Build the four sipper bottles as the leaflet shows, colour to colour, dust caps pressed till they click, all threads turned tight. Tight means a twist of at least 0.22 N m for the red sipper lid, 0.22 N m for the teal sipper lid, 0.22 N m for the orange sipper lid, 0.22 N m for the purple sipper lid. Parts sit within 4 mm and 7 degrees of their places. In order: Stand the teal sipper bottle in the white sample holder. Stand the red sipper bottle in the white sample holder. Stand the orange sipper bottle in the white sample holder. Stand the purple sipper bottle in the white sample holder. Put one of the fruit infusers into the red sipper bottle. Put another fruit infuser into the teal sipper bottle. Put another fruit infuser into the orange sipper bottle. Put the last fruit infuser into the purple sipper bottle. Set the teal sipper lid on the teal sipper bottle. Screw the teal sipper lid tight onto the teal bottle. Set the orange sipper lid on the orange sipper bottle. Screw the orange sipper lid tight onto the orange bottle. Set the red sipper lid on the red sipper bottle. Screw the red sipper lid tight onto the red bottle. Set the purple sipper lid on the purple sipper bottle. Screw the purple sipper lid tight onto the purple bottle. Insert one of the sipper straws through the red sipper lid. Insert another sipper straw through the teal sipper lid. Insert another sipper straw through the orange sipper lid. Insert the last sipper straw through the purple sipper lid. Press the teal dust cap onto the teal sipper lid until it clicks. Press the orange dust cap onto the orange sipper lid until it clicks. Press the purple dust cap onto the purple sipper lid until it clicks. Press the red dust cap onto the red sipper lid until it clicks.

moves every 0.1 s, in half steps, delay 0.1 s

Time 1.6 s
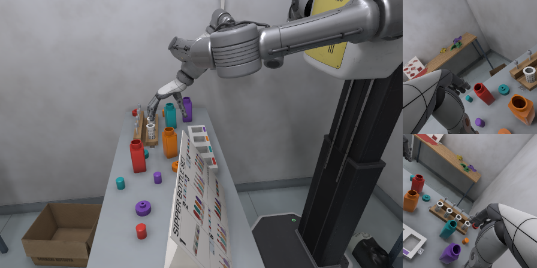C531 R499590575500600500401500487104t509490633i525612635m507613635r489613631e598584592 L471610472500600500599500513104t509510633i525388635m506387635r489387631e521533395

R504498497 L504500497
R505506495e496510499 L505508493e500512502
R505522495e496526501 L503522495e500528502
R502538498e496540501 L502538498e501542504
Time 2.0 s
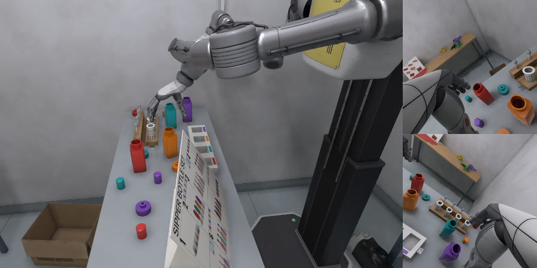C531 R499593575500600500401500487104t509490633i525612635m507613635r489613631e598587592 L471613472500600500599500513104t509510633i525388635m506387635r489387631e521536395

R500548500e498546498 L502550500e501548506
R502550500e499546496 L502550500e501548506
R504546497e500544498 L502544500e501546504
R504540497e496542501 L504540497e500544502
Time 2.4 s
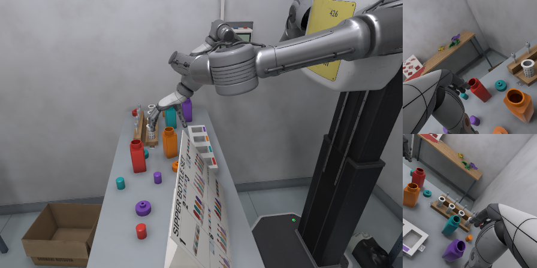C531 R499604575500600500401500487104t509490633i525612635m507613635r489613631e599597591 L470624473500600500599500513104t509510633i525388635m506387635r489387631e521546396

R504536497e494542501 L504538497e500544502
R502530498e492540501 L504532497e500540502
R502518498e490528504 L502518498e498528500
hold
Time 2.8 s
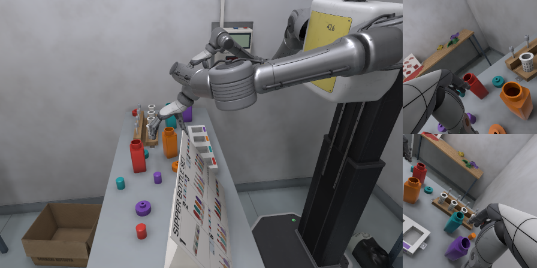C531 R499611575500600500401500487104t509490633i525612635m507613635r489613631e598605592 L471631472500600500599500513104t509510633i525388635m506387635r489387631e521554395

hold
hold
hold
hold
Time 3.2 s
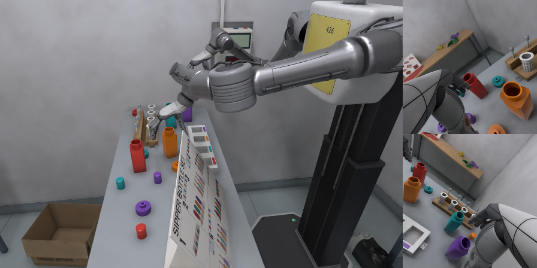C531 R499611575500600500401500487104t509490633i525612635m507613635r489613631e598605592 L471631472500600500599500513104t509510633i525388635m506387635r489387631e521554395

hold
Rr500491501
Rr499460495
Ri501500500r500434467
Rr500443446
